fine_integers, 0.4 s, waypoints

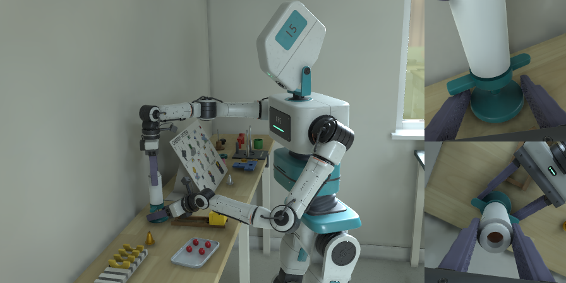R 604 -119 162, 0 0 -100, 15 99 0, 48. L 604 -118 23, 60 -68 -42, -75 -66 0, 78. Base. Camera 747 1501 739, -22 -94 -26, -97 24 -4
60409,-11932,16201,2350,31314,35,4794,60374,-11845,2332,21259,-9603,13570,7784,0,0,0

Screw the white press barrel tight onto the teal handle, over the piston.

60445,-12073,16001,4939,31006,35,3188,60287,-11768,1859,21365,-9722,13500,6705,-1,4,-1
